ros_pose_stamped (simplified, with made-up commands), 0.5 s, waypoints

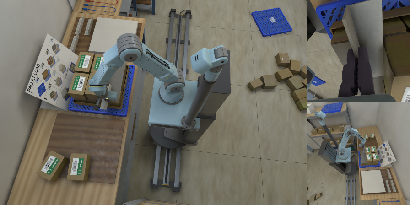R 450 119 172, -5 -1 -100, 100 0 -5, 2. Base. Camera 109 619 1391, 4 -39 -92, -99 -12 0
pose: {position: {x: 0.4495, y: 0.1188, z: 0.1717}, orientation: {x: -0.707, y: -0.707, z: 0.024, w: 0.013}}
gripper: {position: 0.0019}
base: {forward: 0.0000, left: 0.0000, turn_left: 0.000}

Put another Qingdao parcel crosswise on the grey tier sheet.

pose: {position: {x: 0.4436, y: 0.1214, z: 0.2142}, orientation: {x: -0.707, y: -0.707, z: 0.022, w: 0.012}}
gripper: {position: 0.0000}
base: {forward: 0.0000, left: -0.0001, turn_left: 0.000}
